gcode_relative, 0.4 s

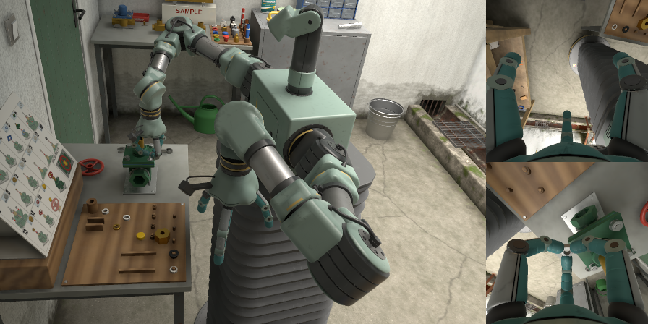R 361 -301 144, 1 1 -100, 26 -97 -1, 12, tips 0 -14 131, 12 7 132, -13 7 132. L 277 298 366, 0 0 -100, 50 -87 0, 142, tips 0 82 147, 71 -41 147, -71 -41 147. Base. Camera 487 890 967, -29 -77 -57, -95 29 9

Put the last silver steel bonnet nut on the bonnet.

T1 G91 G1 X5.0 Y-17.7 Z-18.6 A-0.1 B0.0 C0.2 S0.0
T2 G91 G1 X0.5 Y-0.6 Z0.0
